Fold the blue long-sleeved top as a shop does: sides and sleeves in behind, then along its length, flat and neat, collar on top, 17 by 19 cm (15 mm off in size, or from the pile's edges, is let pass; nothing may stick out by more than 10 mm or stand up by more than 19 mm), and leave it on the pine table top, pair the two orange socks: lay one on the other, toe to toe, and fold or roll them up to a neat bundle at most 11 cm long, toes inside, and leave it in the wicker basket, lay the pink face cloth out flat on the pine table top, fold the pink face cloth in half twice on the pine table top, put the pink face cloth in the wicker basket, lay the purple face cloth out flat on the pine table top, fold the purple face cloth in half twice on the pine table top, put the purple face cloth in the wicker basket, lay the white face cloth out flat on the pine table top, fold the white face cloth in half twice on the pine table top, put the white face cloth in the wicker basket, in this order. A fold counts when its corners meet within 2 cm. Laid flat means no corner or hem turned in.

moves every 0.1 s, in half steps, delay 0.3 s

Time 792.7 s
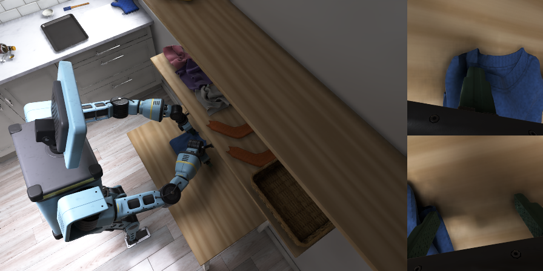C559 R494856422526596511551496414100e449790347 L476855464543589486540467414000e377787469

R496504508
hold
hold
hold
R502494499
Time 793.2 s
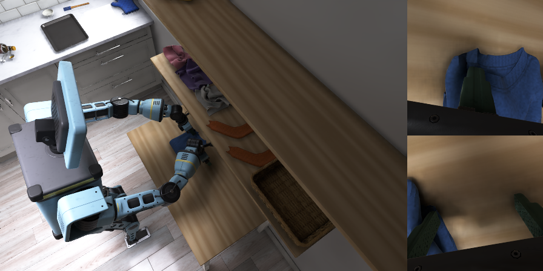C559 R493856424526596511551496414100e448790348 L476855464543589486540467414000e377787469

R502482499
R505470496
R505464496
R506466501
R506474508
R507480520
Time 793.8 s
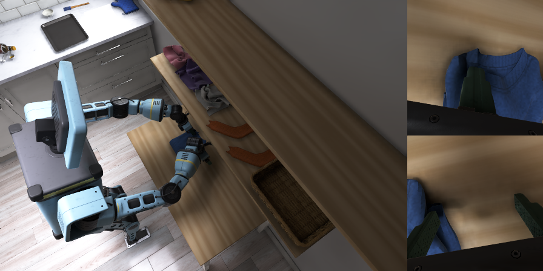C559 R493852423526596511551496414100e450789347 L476855464543589486540467414000e377787469

R507486527
R504494519
hold
hold
hold
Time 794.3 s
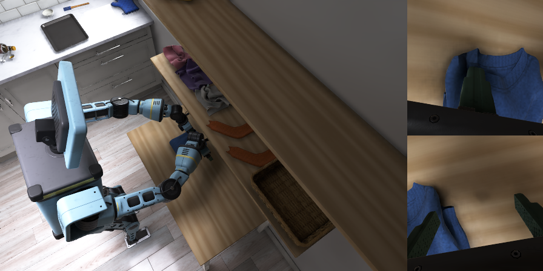C559 R495846427526596510551496414100e450785351 L476855464543589486540467414000e377787469

R510510517502500496500
R518520531502500493500
R513524528502500493500
R506524515
R504526505500500497500
